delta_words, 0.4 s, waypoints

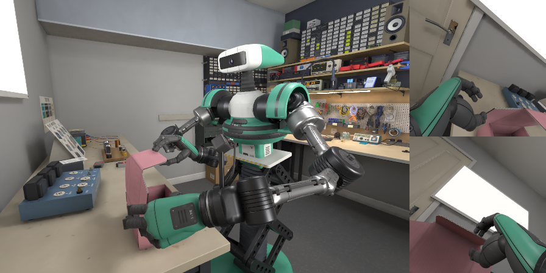R -144 166 612, -79 30 -53, -30 -95 -10, 34, tips 15 24 124, 23 73 125, 6 74 125, -10 40 66, -21 39 59. L -119 210 370, -60 37 71, 77 1 64, 30, tips 15 -24 124, 24 -70 126, 6 -70 125, -10 -40 66, -21 -39 59. Base. Camera 371, 0 17 99, 100 1 0

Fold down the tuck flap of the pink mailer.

R left 38 down 15 away 33 tipnear 4 ccw 7 tipright 16 close 3t500500500i501497500m500496500r500500500l501500499 L right 0 open 1t500500500m500500500r500500500l500500500 B500500500
